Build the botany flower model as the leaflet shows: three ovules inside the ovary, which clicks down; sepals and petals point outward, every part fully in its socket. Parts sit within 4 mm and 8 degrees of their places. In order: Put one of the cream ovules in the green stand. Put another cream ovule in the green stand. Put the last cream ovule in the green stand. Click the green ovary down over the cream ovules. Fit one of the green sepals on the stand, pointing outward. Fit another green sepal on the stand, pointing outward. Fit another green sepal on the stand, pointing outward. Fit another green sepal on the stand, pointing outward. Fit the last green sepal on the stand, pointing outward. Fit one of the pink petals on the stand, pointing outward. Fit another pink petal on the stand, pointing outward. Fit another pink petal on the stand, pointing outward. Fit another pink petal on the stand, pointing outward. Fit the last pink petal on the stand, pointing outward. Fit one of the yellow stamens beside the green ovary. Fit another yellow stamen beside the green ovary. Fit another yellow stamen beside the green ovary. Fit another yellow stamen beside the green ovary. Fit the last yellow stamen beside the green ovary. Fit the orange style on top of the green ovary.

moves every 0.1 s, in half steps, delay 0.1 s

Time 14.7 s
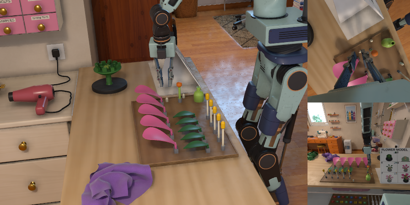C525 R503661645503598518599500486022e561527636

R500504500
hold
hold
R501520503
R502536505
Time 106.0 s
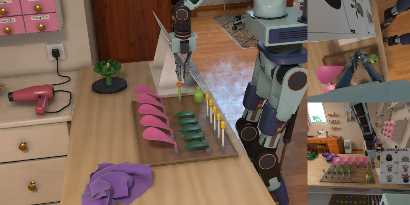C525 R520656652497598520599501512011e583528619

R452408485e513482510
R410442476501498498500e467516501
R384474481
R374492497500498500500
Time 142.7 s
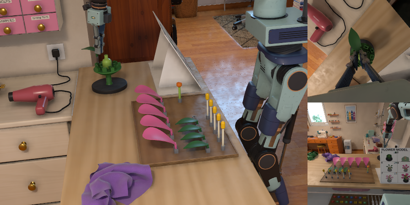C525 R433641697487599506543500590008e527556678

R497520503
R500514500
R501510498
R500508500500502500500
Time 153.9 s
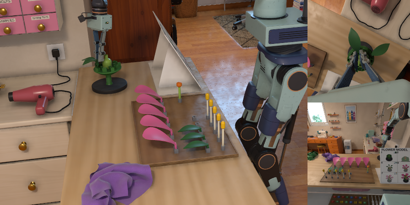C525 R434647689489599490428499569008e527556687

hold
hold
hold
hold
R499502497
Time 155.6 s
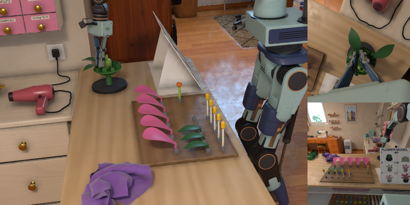C525 R434652688489599490428499569008e526559687

R501502498500500500509
hold
hold
R500498500
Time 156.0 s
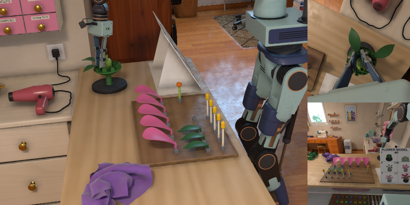C525 R434652688489599490428499569017e526559687

R500480500
R502456496
R519440476500502500500
R544442450501506498507
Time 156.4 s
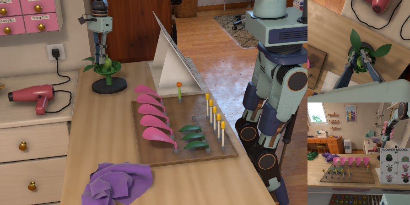C525 R435646687489599490428499569017e527556687

R564466424503508499500e543404434
R576494411503512497500e547420424
R583512406502514496500e546436426
R582518407502516496500
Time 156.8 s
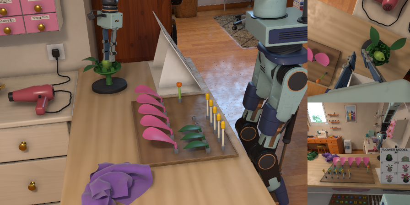C525 R451641668489599492434498575024e538533670

R582520407502518495500
R581518405502518495500
R581518405502518495500
R584518404502520495500
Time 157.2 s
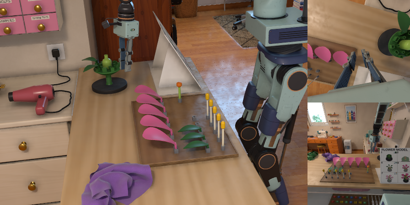C525 R467645650490599495444499583024e545527660

R583520406502520495500
R581520405502520495500
R584520404501520494500
R581520405501520494500e550504437
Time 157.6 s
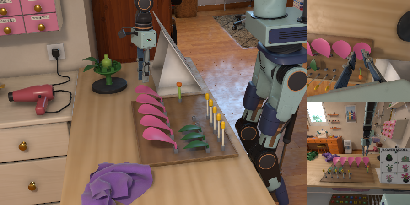C525 R485649629493600498457499590024e555524646

R581518407502520496500
R583520406502520496500
R582518403500518496500
R581518405501518494500
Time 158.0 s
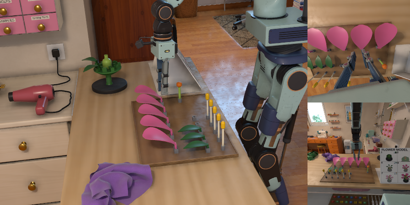C525 R502653608495600500472499596024e567525632

R581520407500516496500
R583520406500516496500
R579520410500514496500
R571522418499512497500
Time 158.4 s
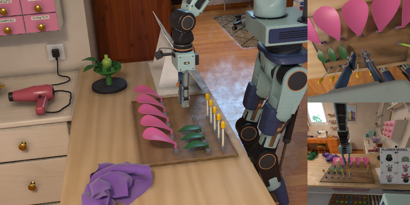C525 R520657587499600501484499599024e577529622

R556524433499508497500e537530466
R545526448499506497500e530530472
R528528466e514524482
R515528480e502518490
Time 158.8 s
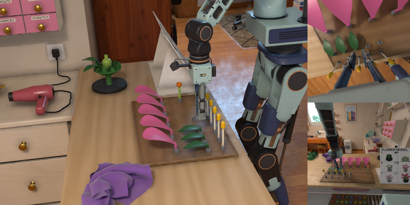C525 R531663574500600501490499599024e585536614

R506520492
R503510499
R500504500
R500502500
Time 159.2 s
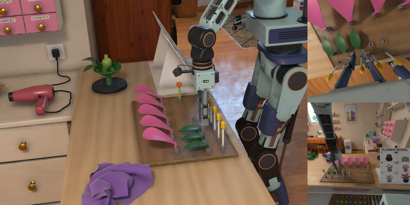C525 R533667572500600501490499599024e586539612

R500502500
hold
hold
R500516500
R500530500
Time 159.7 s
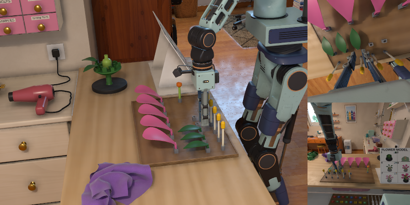C525 R533667572500600500490500599024e585539612

R500532500
R500524500
R500514500
R500506500
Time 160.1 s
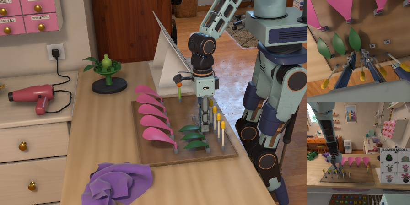C525 R533673572500600501490499599024e584543611

hold
R500502500500500500476
R500500500
hold
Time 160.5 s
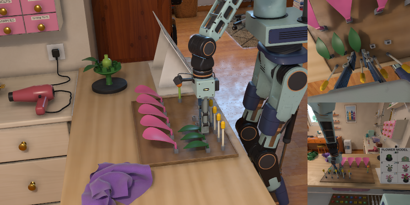C525 R533674572500600500489500599018e584543611

hold
hold
hold
hold
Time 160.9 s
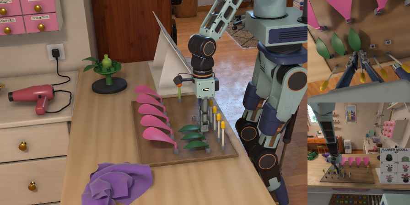C525 R533674572500600500489500599008e584543611

hold
R500478500
R496456505500502500500
R482438527500506500500
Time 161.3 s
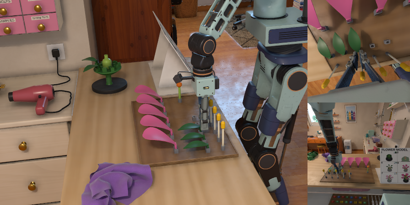C525 R533671572500600500490500599008e584542611

R463436554502512501500
R444448578500520500500
R435462594500528500500
R430476598500534500500
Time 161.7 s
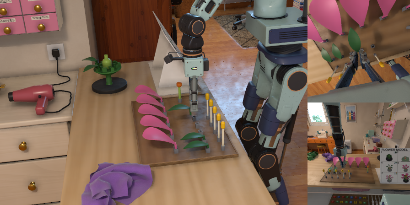C525 R524659585500600500501500600008e582531618

R428480599502536501500e468486527
R430482600502538501500e467492525
R430482598502542501500e466492529
R430480598502544501500e463494530
